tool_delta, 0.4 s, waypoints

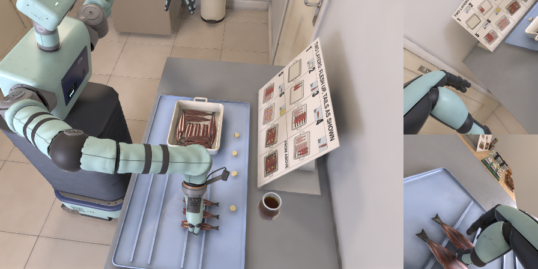R -17 800 273, 1 100 -1, -15 -1 -99, 16, tips 12 19 104, 13 60 105, 5 36 62. L -87 602 1015, 0 100 0, -98 0 20, 81, tips 13 10 103, 18 -89 104, 3 -90 105. Base. Camera 827, 0 81 59, 100 0 0

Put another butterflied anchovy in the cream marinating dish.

R499500508500500500502t500499500i500500500m500500499 L500500500 B500500500
